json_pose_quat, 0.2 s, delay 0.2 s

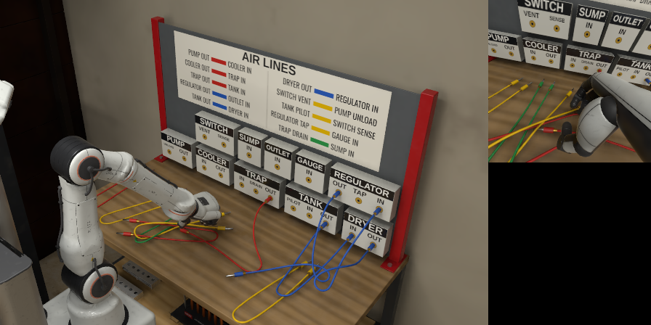R 551 80 80, 13 42 -90, 98 -17 6, 22, tips 24 36 154, 24 97 157, 9 62 105, -14 57 94, -31 55 84. Base. Camera -509 -989 1251, 66 53 -53, 62 -78 0
{"arm": {"position": [0.551, 0.080, 0.080], "rotation": [0.121, -0.740, -0.633, -0.192], "gripper": 0.022, "thumb": [0.024, 0.036, 0.154], "index": [0.024, 0.097, 0.157], "middle": [0.009, 0.062, 0.105], "ring": [-0.014, 0.057, 0.094], "little": [-0.031, 0.055, 0.084]}, "base": [0.000, 0.000, 0.000]}

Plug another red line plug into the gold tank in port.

{"arm": {"position": [0.532, 0.118, 0.044], "rotation": [0.201, -0.663, -0.694, -0.194], "thumb": [0.024, 0.036, 0.155], "middle": [0.009, 0.061, 0.105], "ring": [-0.014, 0.058, 0.093], "little": [-0.030, 0.055, 0.084]}}
